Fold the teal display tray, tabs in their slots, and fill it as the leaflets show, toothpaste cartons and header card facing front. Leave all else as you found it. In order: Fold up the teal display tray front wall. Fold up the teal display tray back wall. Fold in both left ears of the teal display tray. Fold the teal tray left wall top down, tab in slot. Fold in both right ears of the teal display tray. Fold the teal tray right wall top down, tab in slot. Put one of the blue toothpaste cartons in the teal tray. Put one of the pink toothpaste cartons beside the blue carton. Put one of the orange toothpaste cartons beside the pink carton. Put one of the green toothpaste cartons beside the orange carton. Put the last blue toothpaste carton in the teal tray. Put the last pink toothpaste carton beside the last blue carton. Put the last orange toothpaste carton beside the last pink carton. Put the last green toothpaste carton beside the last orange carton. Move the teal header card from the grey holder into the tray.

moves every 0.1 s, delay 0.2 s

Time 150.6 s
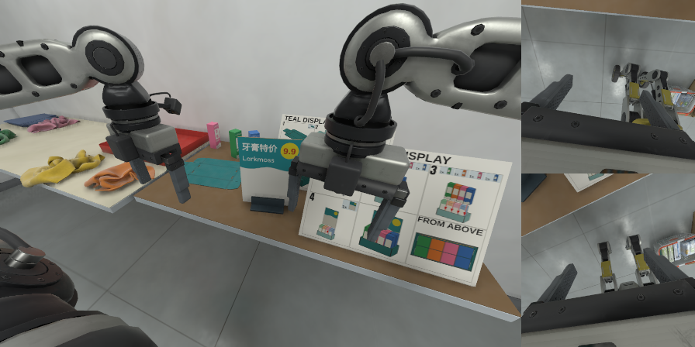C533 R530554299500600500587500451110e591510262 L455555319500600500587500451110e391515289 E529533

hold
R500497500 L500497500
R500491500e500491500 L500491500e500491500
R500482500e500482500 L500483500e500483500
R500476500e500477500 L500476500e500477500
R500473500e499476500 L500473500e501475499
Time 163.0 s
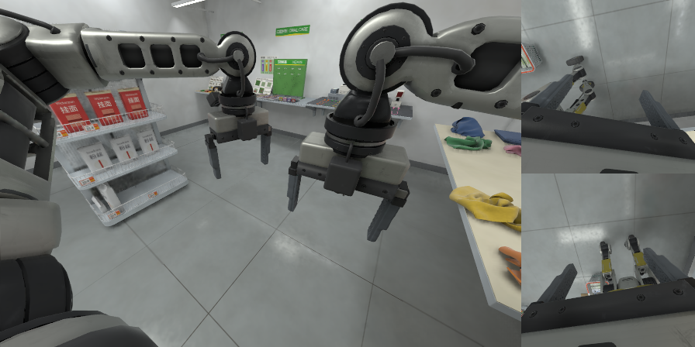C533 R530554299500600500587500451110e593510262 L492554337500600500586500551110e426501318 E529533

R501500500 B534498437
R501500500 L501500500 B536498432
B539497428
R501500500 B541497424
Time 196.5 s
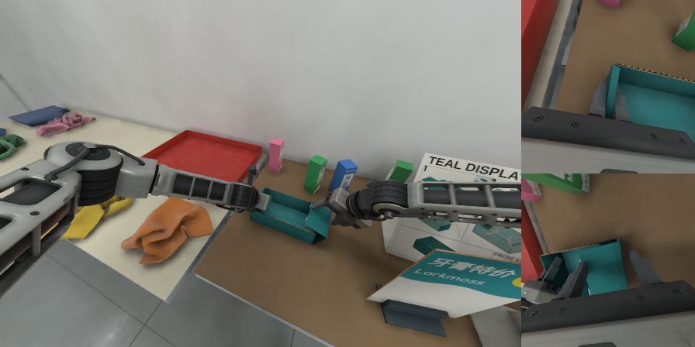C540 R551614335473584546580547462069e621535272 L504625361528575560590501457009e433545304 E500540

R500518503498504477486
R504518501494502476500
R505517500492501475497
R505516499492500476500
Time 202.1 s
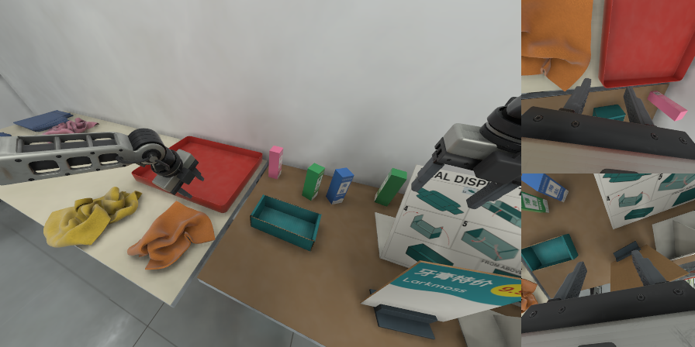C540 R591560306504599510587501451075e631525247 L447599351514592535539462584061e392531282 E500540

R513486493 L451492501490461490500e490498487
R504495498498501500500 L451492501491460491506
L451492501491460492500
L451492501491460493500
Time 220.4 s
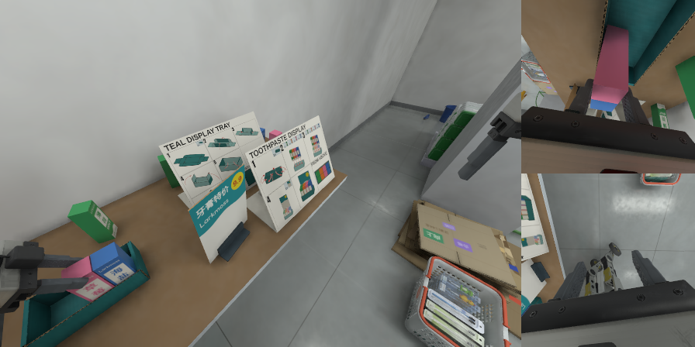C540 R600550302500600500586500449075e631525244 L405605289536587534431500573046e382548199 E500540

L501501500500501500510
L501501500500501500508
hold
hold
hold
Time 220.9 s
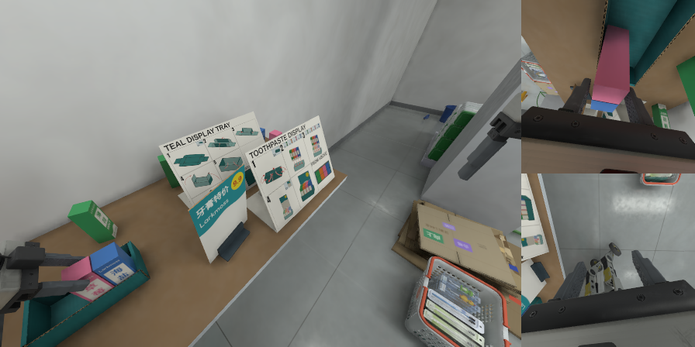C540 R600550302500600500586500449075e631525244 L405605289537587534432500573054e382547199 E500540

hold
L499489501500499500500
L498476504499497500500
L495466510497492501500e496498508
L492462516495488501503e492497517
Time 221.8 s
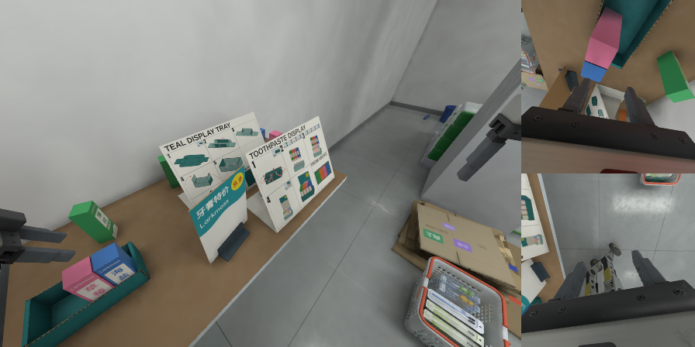C540 R600550302500600500586500449075e631525244 L400587297527590534417504556062e378545206 E500540

L477477546493462503500
L476480547495461503506
L476482548498460504500
L476483548501460504500
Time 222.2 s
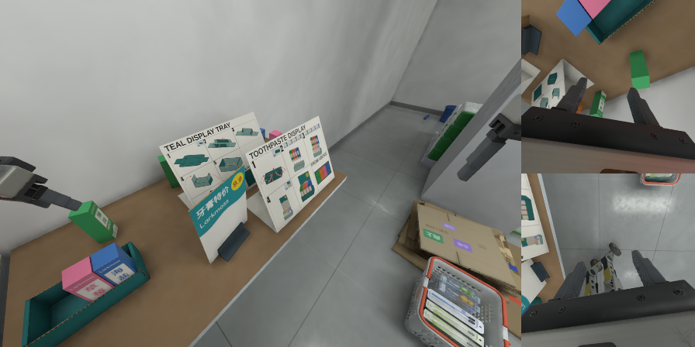C540 R600550302500600500586500449075e631525244 L390575319504595531400504499073e373534232 E500540

L475483548503460505500
L476483546505461505500e512482546
L481486538506468504500e513483539
L485489527505477503503
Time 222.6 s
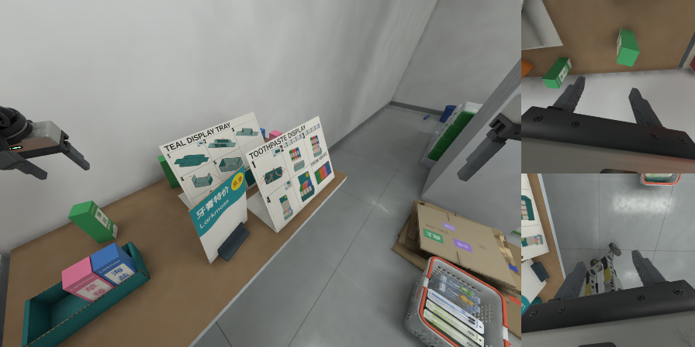C540 R600550302500600500586500449075e631525244 L380567339480594529417499445073e376526253 E500540

L491495514503487502500
hold
hold
hold
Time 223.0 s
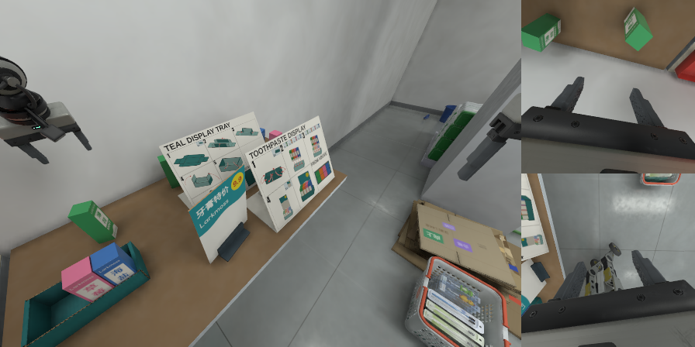C540 R600550302500600500586500449075e631525244 L376564346471592528431500427076e379523261 E500540

hold
hold
B500500498
B498500490
B496500478
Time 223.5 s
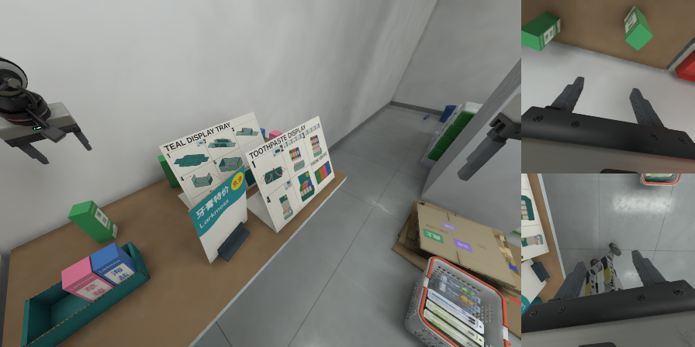C540 R600550302500600500586500449075e631525244 L376564346471591528431500428076e379523261 E500540

R501500499 L501499500 B494500466
B492500456
L501500501 B490501446
R500500499 B489501438
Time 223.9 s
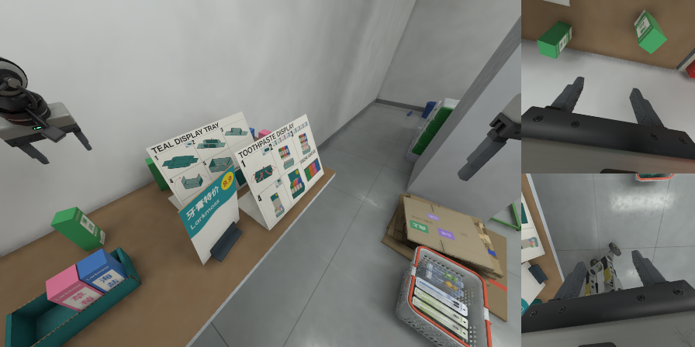C540 R600550302500600500586500449075e631525247 L376564346471591528431500428076e378523259 E500540

L501500500 B488501431
R501500499 B487501426
B486501422
L500499500 B486501420
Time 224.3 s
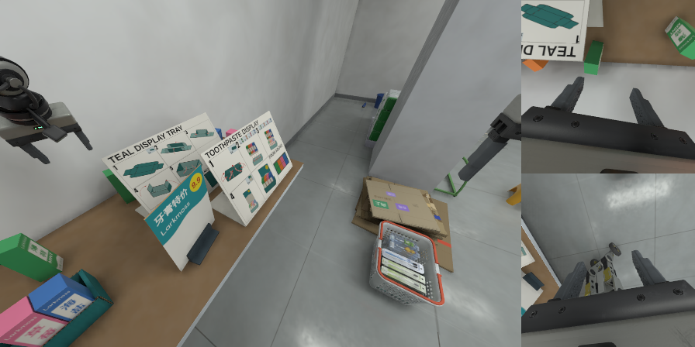C540 R600550302500600500586500449075e631525248 L377564347471592528431500428076e378523258 E500540

B486501420
B486501423
B487501426
B488501431
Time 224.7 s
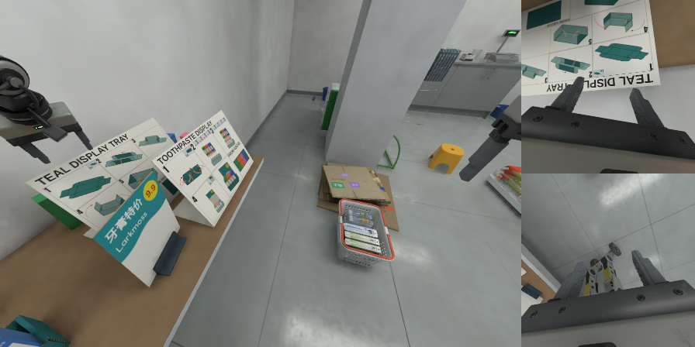C540 R600550301500600500586500449075e631525243 L377564347471592528431500428076e379523261 E500540

B489500438
R499500501 L499501500 B491500447
B492500457
B494500467
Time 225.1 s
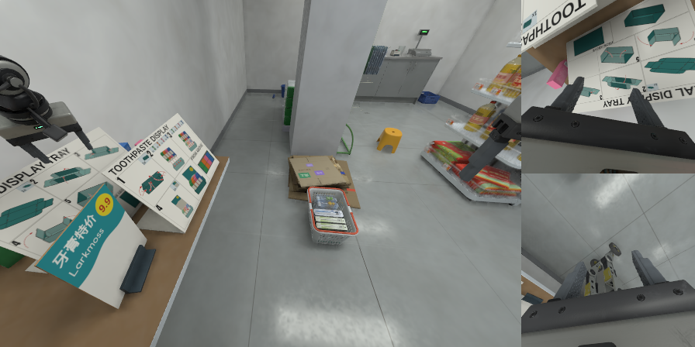C540 R600550301500600500586500449075e631525247 L377564347471591528431500428076e378523259 E500540

L499500499 B496500478
R500500501 L499500499 B499500490
R499500502 B503500498
L499501500 B512500501
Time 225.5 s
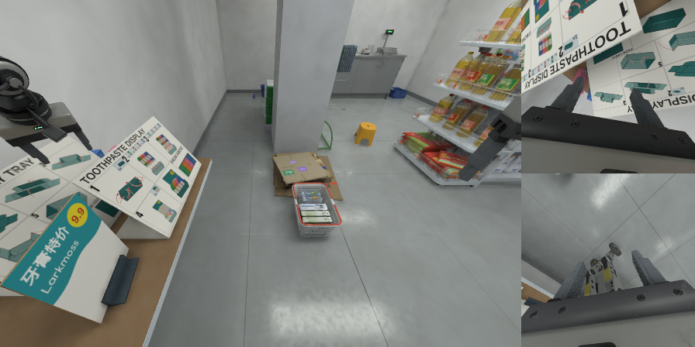C540 R600550302500600500586500449075e631525244 L376564346471591528431500428076e379523261 E500540

B522500500
B532500499
B541500499
B549500500
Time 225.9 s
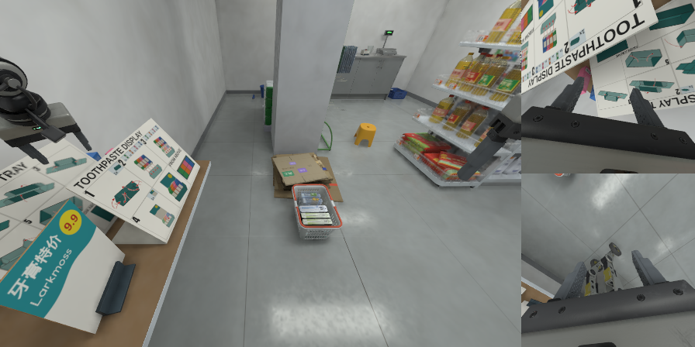C540 R600550302500600500586500449075e631525244 L376564346471591528431500428076e379523261 E500540

B555500500
B561500500
B565500499
B568500499
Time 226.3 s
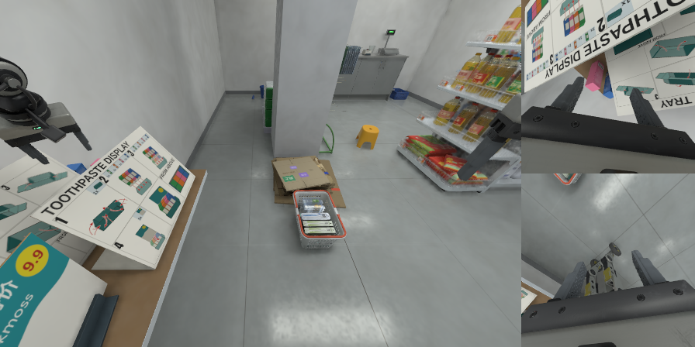C540 R600550302500600500586500449075e631525241 L376564346471591528431500428076e379523257 E500540

B569500499
B570500500
B568500500
B565500500
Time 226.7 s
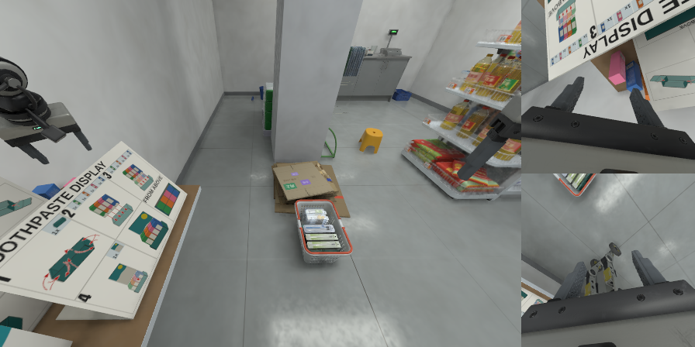C540 R600550302500600500586500449075e631525240 L376564346471591528431500428076e379523257 E500540

R500500499 B560500499
B554500499
B547500500
B540500500
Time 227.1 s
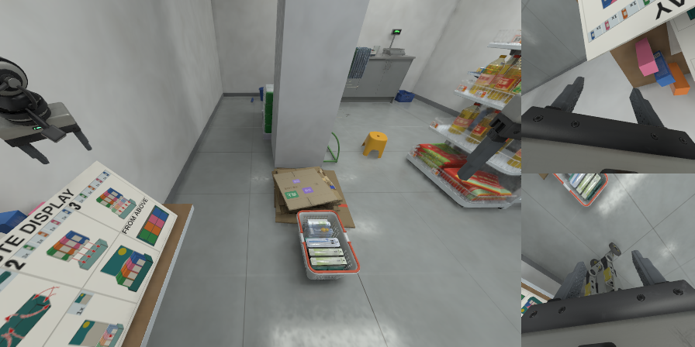C541 R600550302500600500586500449075e631525241 L376564346471592528431500428076e379523257 E500540

B531500500
B521500500
B511500500
B505500503
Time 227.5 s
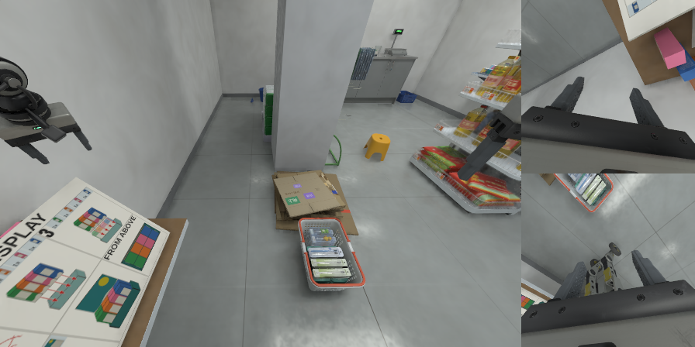C541 R600550302500600500586500449075e631525242 L376565346471592528431500428076e379523259 E500540

B504500512
B508500526
R499500502 L498501500 B513501541
L498501500 B517501553
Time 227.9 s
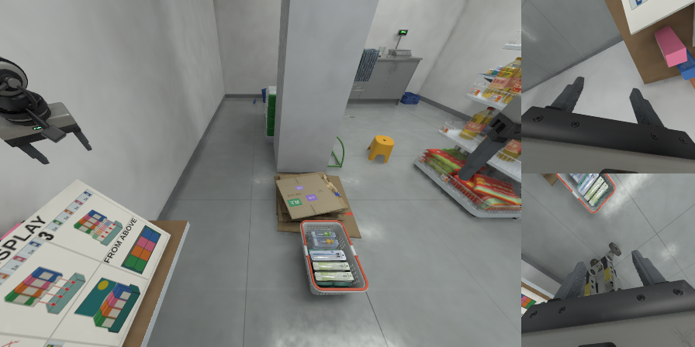C540 R600550302500600500586500449075e631525243 L376564346471591528431500428076e379523262 E500540

B520501562
R499500500 L499500499 B522501569
B524501574
R499500501 B524502576
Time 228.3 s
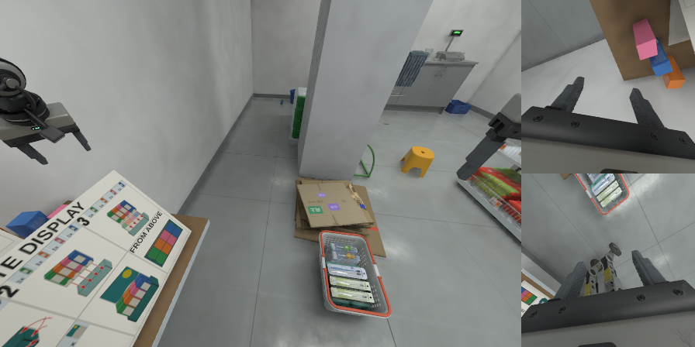C540 R599550302500600500586500449075e632525240 L376564346471591528431500428076e380523262 E500540

B523502574
B522502569
B519501562
B516501553
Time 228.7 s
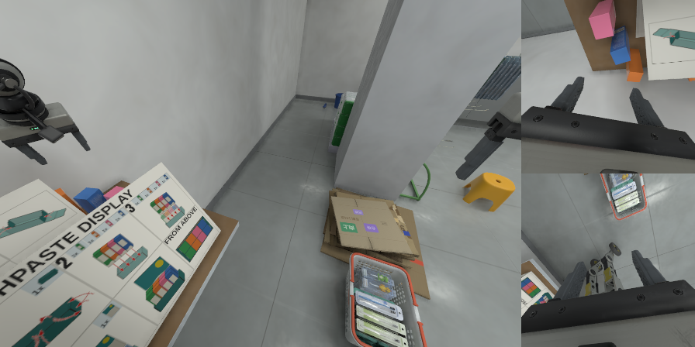C540 R599550302500600500586500449075e631524245 L376564346471591528431500428076e379523260 E500540

R501500499 L501499500 B513500542
L501499500 B509500528
R501500499 B504500514
R501500498 L502500501
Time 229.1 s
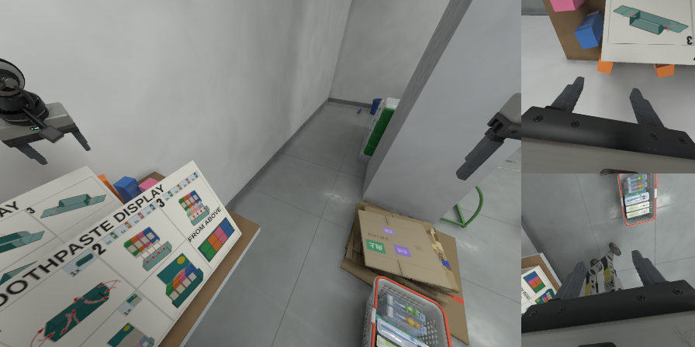C540 R600550302500600500586500449075e631524244 L376564346471592528431500428076e379523260 E500540

hold
hold
hold
hold
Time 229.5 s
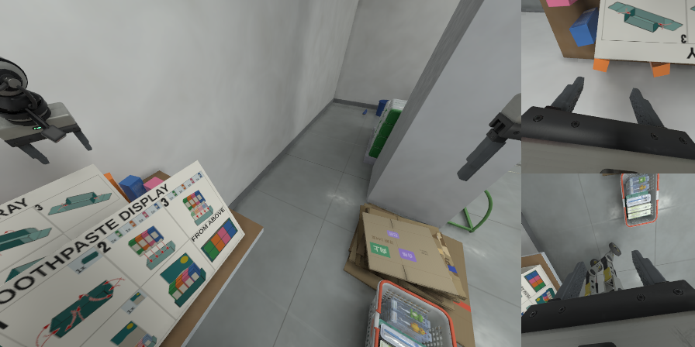C540 R600550302500600500586500449075e631525244 L376564346471591528431500428076e379523261 E500540

hold
L495507507
L490515516500501500500
L484524525
L481529530500502500500
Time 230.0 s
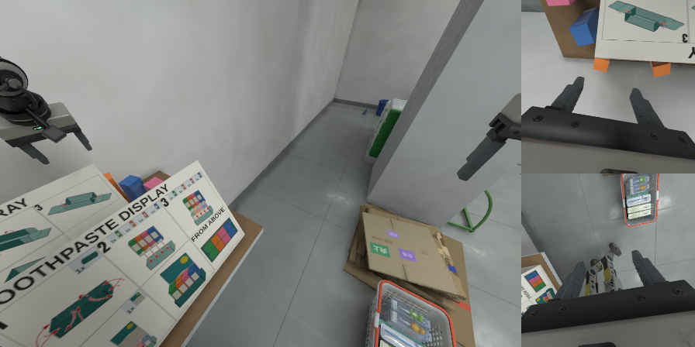C540 R600550302500600500586500449075e631525244 L375565347471591528431500428076e379523262 E500540

L482532528
L486532523
L490533517501501501500
L493534512
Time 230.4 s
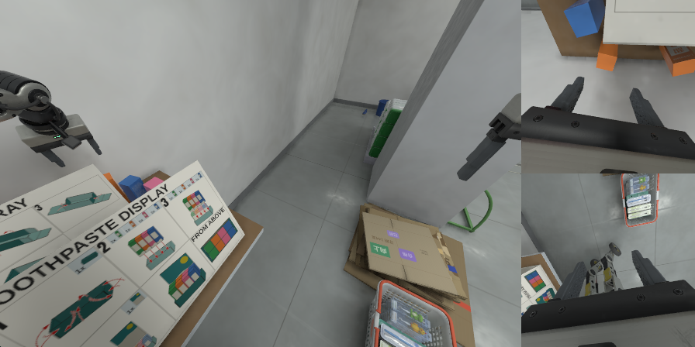C540 R600550302500600500586500449075e631525244 L368577359472592528429500429076e384525271 E500540

L495532507
L498526503
L499514501
hold
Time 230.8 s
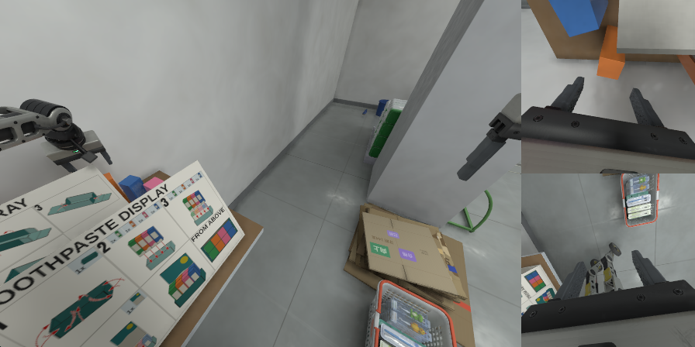C540 R600550302500600500586500449075e631525244 L365592364471591529429500430076e388532277 E500540

L500500500
hold
L500502500
L499509501
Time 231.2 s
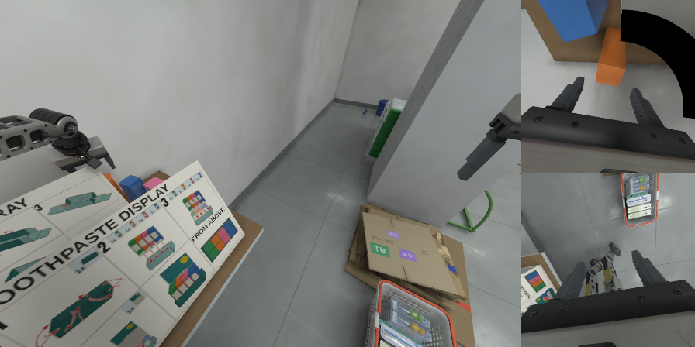C540 R600550302500600500586500449075e631525244 L365595364471591529429500430076e388533278 E500540

L499518502
L498522502
L498521501
L498516502
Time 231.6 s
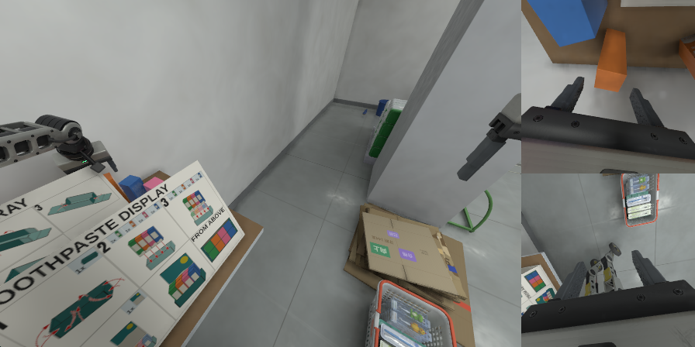C540 R600550302500600500586500449075e631525244 L364600365471591529429500430076e389534279 E500540

L499510502
L499505501
hold
hold
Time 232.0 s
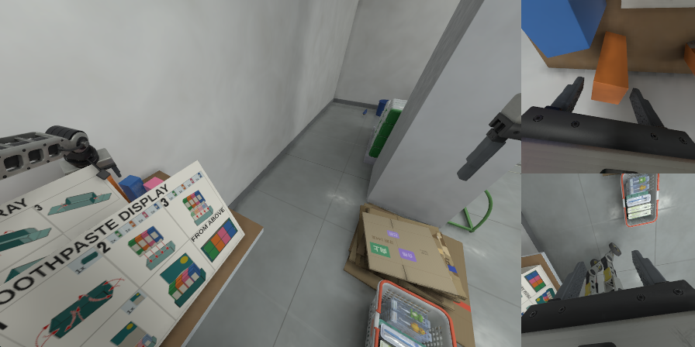C540 R600550302500600500586500449075e631525244 L364606365471591529429500430076e391538281 E500540

L500500500500500500465
hold
hold
hold
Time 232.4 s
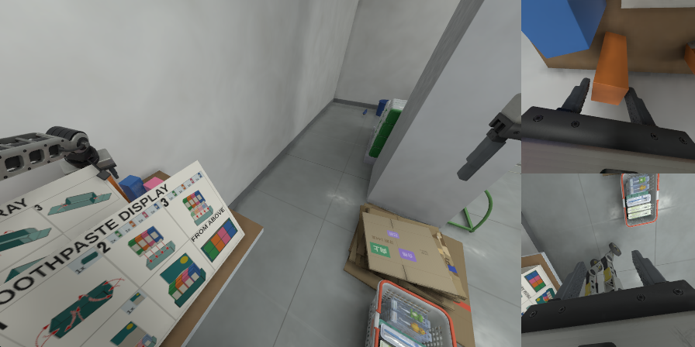C540 R600550302500600500586500449075e631525244 L364606366471591529429500430046e391538281 E500540

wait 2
L500486499
L500470499500501500500
L500451498500502500500
L500440497500503500500e493472490
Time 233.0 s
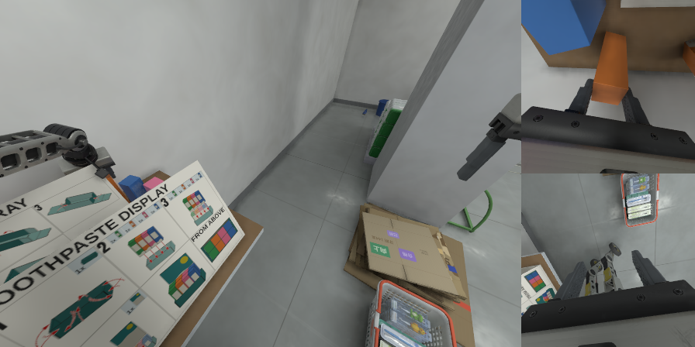C540 R600550302500600500586500449075e631525244 L364600365471591529428500430046e390535279 E500540

L499434495500505500500e493471488
L499434492500507500500e493476486
L499435488500511500500
L500436485500515500500
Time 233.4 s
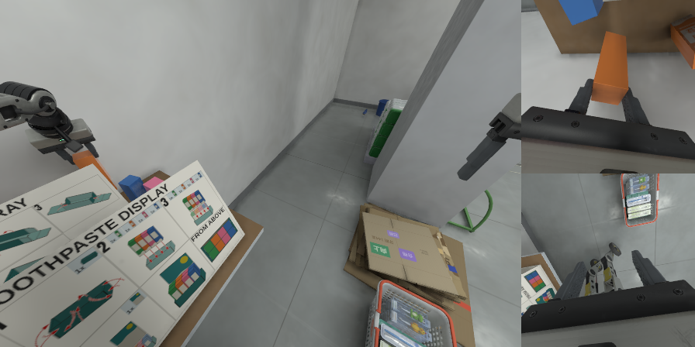C540 R600550302500600500586500449075e631525244 L363573363473591531424500435046e386524274 E500540

L500439479500521500500
L501445476500524500500
L500466483500517500500
L501488494
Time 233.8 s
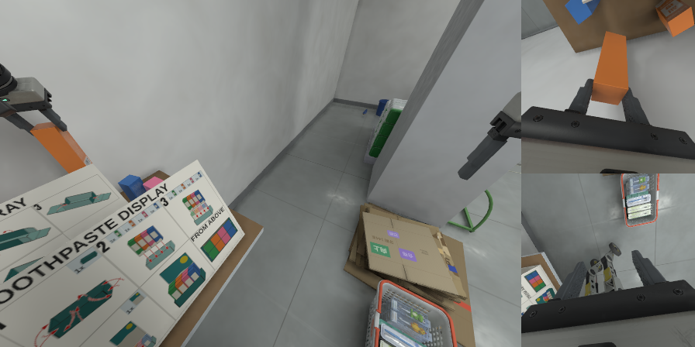C540 R600550302500600500586500449075e631524244 L363550356481591536410499455046e383519268 E500540

L500500501500501500500
hold
L500497500
L501487500
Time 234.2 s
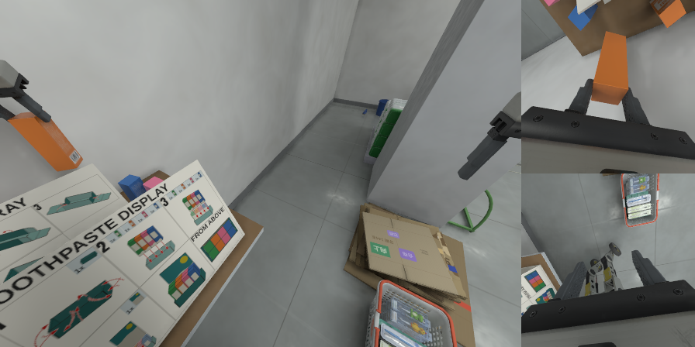C540 R600550302500600500586500449075e631524244 L363545353485591538406500465046e382517264 E500540

L501475500
L500469500
L500471500
L500482500
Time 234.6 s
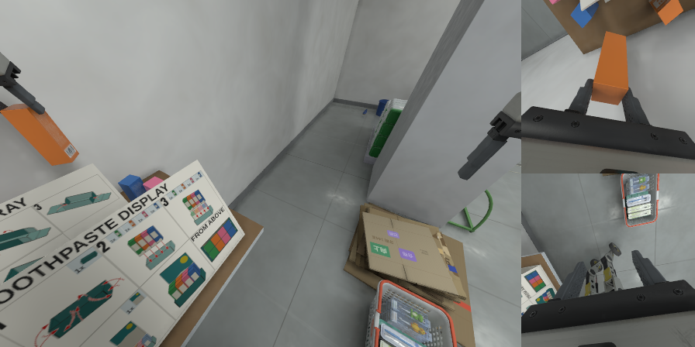C540 R600550302500600500586500449075e631524244 L363536353486591538406500465046e384514267 E500540

hold
hold
hold
B498500503
B493500513
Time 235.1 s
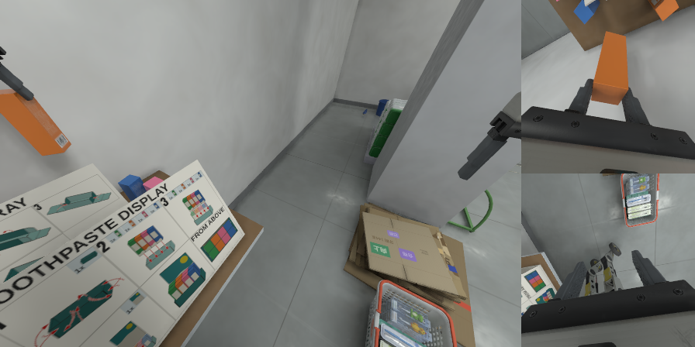C540 R600550302500600500586500449075e631525244 L363531353485591538406500465046e386512268 E500540

B485500528
R499499499 L498499497 B477499544
B471498556
B466498565
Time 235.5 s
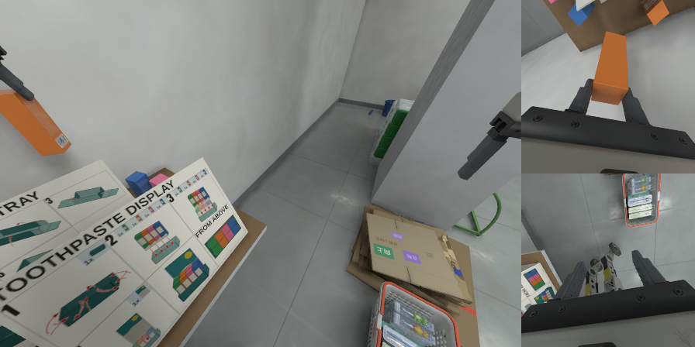C541 R600550302500600500586500449075e631524244 L363532353485591538406499465046e385511268 E500540

R500500500 L500499499 B463498570
B461498573
B462497573
B464497569
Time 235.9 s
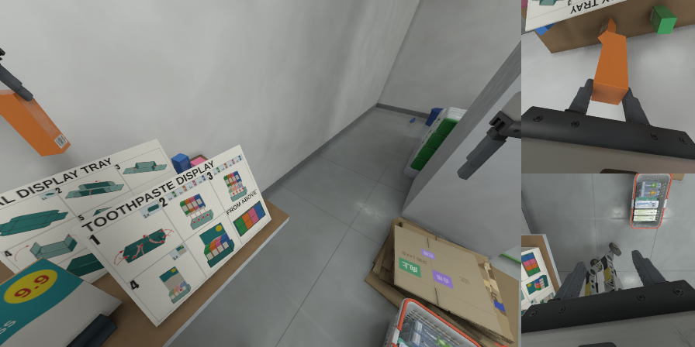C540 R599550302500600500586500449075e631524244 L363532353485591538406500465046e385512268 E500540

B469498561
L502499501 B474499551
B480499538
B488500524
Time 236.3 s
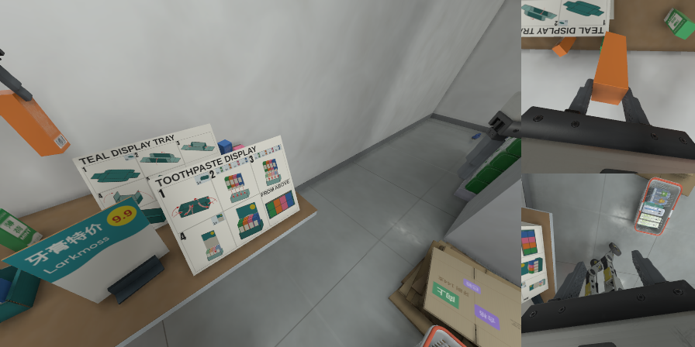C540 R599550302500600500586500449075e631524245 L363532353486591538406500465046e385512268 E500540

R502501500 L502499502 B496500511
L502500503 B507500510
B518500521
B530501537
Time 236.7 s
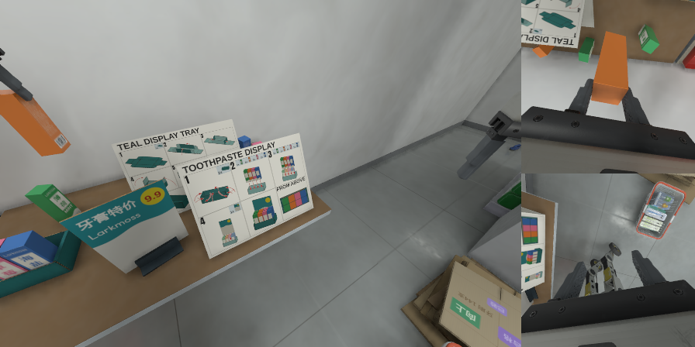C540 R599550302500600500586500449075e631524245 L363531353486591539406500465046e385512268 E500540

R498500502 L498502501 B540502551
L498501500 B549503561
B554503569
L499500500 B557504573
